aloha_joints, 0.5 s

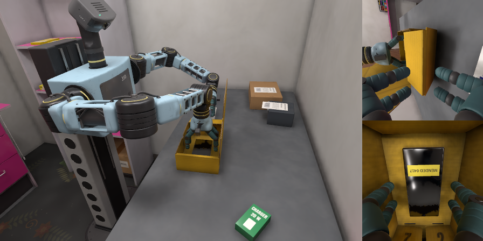R joints 98 12 -103 91 -82 79 74, 436 19 825, 0 0 -100, -100 -6 0, 96, tips 19 -56 131, 19 56 131, -19 56 131, -19 -56 131. L joints 77 82 -98 104 155 -58 -98, 422 215 855, 6 -91 -42, -3 42 -91, 35, tips 19 26 110, 19 -25 110, -19 -26 110, -19 26 110. Torso joints 582. Base. Camera 593 -657 1342, -29 82 -50, 95 29 -7
[1.347, 1.431, -1.704, 1.823, 2.708, -1.007, -1.713, 0.31, 0.019, 0.026, 0.110, 0.019, -0.025, 0.110, -0.019, -0.026, 0.110, -0.019, 0.026, 0.110, 1.712, 0.212, -1.798, 1.596, -1.438, 1.374, 1.292, 0.86, 0.019, -0.056, 0.131, 0.019, 0.056, 0.131, -0.019, 0.056, 0.131, -0.019, -0.056, 0.131, 0.582, 0.000, 0.000, 0.000]

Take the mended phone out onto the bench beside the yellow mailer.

[1.346, 1.431, -1.704, 1.823, 2.709, -1.007, -1.713, 0.31, 0.019, 0.025, 0.110, 0.019, -0.025, 0.110, -0.019, -0.026, 0.110, -0.019, 0.026, 0.110, 1.714, 0.223, -1.799, 1.609, -1.441, 1.372, 1.294, 0.86, 0.019, -0.056, 0.131, 0.019, 0.056, 0.131, -0.019, 0.056, 0.131, -0.019, -0.056, 0.131, 0.582, 0.000, 0.000, 0.000]
